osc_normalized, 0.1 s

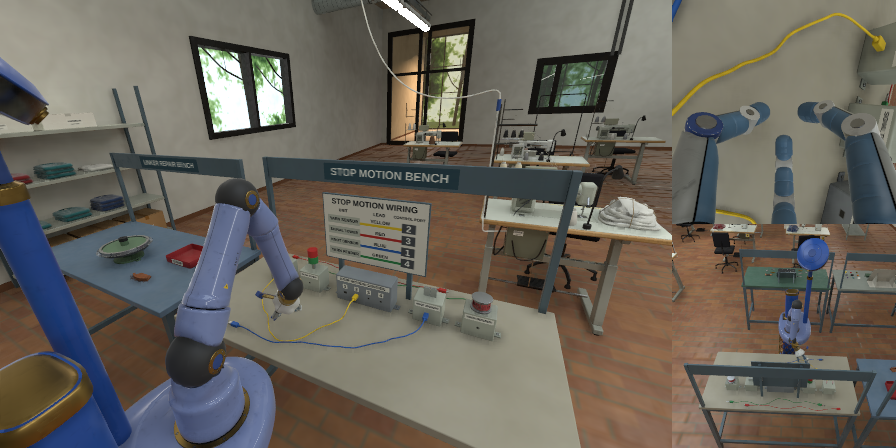R 488 106 921, 44 49 -75, 90 -25 36, 32, tips 0 -24 147, 20 12 147, -21 12 147. Base. Camera -237 -474 1604, 84 40 -37, 42 -91 -5

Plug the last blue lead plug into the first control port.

[-0.074, 0.117, 0.012, 0.023, -0.003, 0.081, 0.56, 0.000, 0.000, 0.000, 0.000, 0.000, 0.000, 0.000, 0.000, 0.000, 0.000, 0.000, 0.000]
